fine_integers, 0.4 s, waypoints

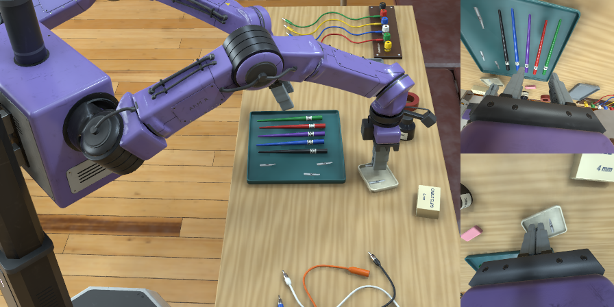R 584 -446 34, -2 1 -100, -63 -78 0, 6. L 543 -193 101, 27 -25 -93, 69 73 0, 51. Camera -335 -1138 1074, 45 60 -66, 77 -64 -6
58394,-44613,3417,-29539,10517,401,567,54301,-19262,10051,10295,25870,-1928,5062

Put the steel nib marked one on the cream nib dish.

58403,-44583,3436,-29542,10517,391,0,52854,-17890,12038,10378,25879,-1954,9400
